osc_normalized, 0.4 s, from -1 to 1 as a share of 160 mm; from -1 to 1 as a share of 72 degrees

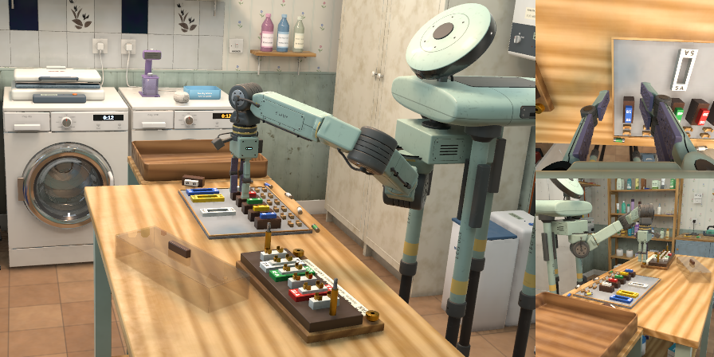R 691 -36 125, 0 1 -100, 4 -100 -1, 47. Base. Camera 1213 1740 708, -30 -91 -28, -95 30 6

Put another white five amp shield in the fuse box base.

[0.023, -0.579, -0.159, 0.005, 0.000, -0.013, 0.22, 0.000, 0.000, 0.000]
